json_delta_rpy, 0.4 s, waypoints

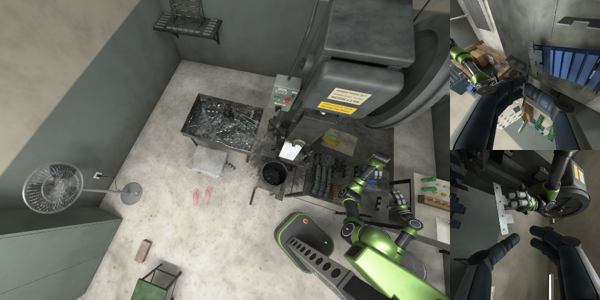R 663 61 893, 30 90 31, -54 -10 84, 16, tips 0 -17 145, 12 16 146, -12 15 146. L 680 196 873, -23 -70 -68, 79 28 -55, 0, tips 0 5 144, 12 -7 146, -12 -7 146. Base. Camera -281 757 2167, 15 31 -94, 76 -64 -9

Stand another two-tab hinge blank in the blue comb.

{"right": {"position": {"x": 12.3, "y": -35.6, "z": -53.2}, "rotation": {"roll": -11.7, "pitch": 23.3, "yaw": -12.1}, "thumb": {"thumb_x": 0.0, "thumb_y": -0.3, "thumb_z": -0.5}, "index": {"index_x": 0.0, "index_y": -0.2, "index_z": 0.1}}, "left": {"position": {"x": 53.2, "y": 0.2, "z": -63.1}, "rotation": {"roll": 25.3, "pitch": -8.5, "yaw": 5.3}, "thumb": {"thumb_x": 0.0, "thumb_y": -24.6, "thumb_z": -15.3}, "index": {"index_x": 0.0, "index_y": 22.0, "index_z": -12.0}, "middle": {"middle_x": 0.0, "middle_y": 21.0, "middle_z": -12.0}}, "base": {"forward": 0.1, "left": 0.0, "turn_left": 0.0}}
